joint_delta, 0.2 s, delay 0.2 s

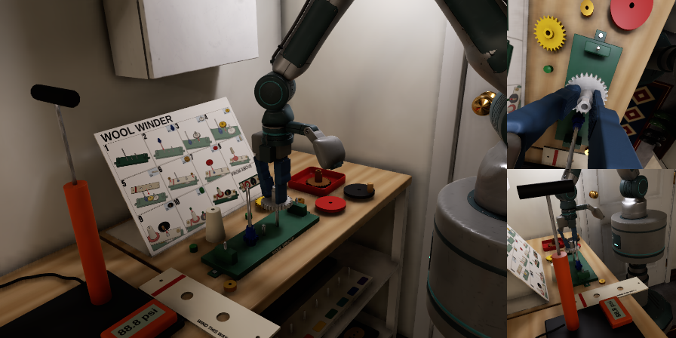R joints -27 29 116 0 34 -65, 458 217 96, 0 0 -100, -100 -3 0, 19. Torso joints 150. Base. Camera -129 870 517, 66 -65 -37, -71 -70 -6

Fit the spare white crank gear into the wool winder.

R500508503500490500489 B500500500
